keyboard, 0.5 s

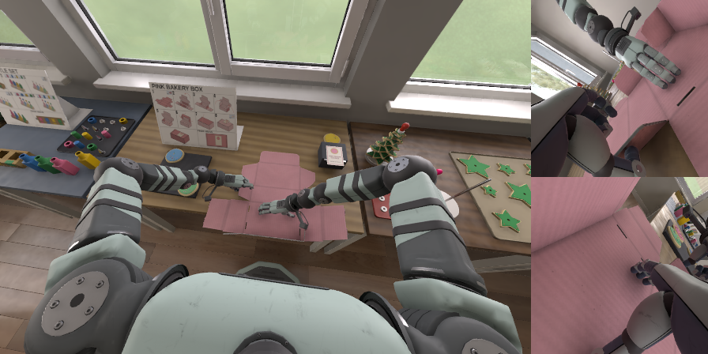R 47 739 265, -1 100 2, -99 -1 11, 81, tips 13 -31 89, 17 110 90, 3 112 90, -11 111 88. L -84 694 365, 48 88 6, -88 47 8, 28, tips 13 -11 90, 13 -68 91, 6 -36 62, -8 -34 56. Base. Head 7 58. Camera 736, 0 85 53, 100 0 0

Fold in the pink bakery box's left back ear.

R> middle 1 -1 0 L> d54 r20 s7 l1
